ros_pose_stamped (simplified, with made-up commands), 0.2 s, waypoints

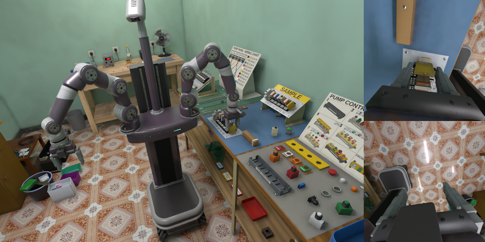R 240 -496 140, 0 0 -100, 0 -100 0, 94. L 168 421 47, 0 0 -100, -1 -100 0, 57. Base. Camera 1147 -147 776, -84 21 -51, 30 95 -10
right_pose: {position: {x: 0.2405, y: -0.4964, z: 0.1400}, orientation: {x: -1.000, y: 0.000, z: 0.001, w: 0.000}}
right_gripper: {position: 0.0940}
left_pose: {position: {x: 0.1677, y: 0.4211, z: 0.0471}, orientation: {x: 1.000, y: -0.003, z: -0.001, w: 0.002}}
left_gripper: {position: 0.0567}
base: {forward: 0.0000, left: 0.0000, turn_left: 0.000}

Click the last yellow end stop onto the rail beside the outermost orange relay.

right_pose: {position: {x: 0.2400, y: -0.4965, z: 0.1398}, orientation: {x: -1.000, y: 0.000, z: 0.000, w: 0.001}}
left_pose: {position: {x: 0.1672, y: 0.4210, z: 0.0482}, orientation: {x: 1.000, y: -0.003, z: -0.003, w: 0.007}}
left_gripper: {position: 0.0568}
base: {forward: 0.0002, left: -0.0001, turn_left: 0.000}
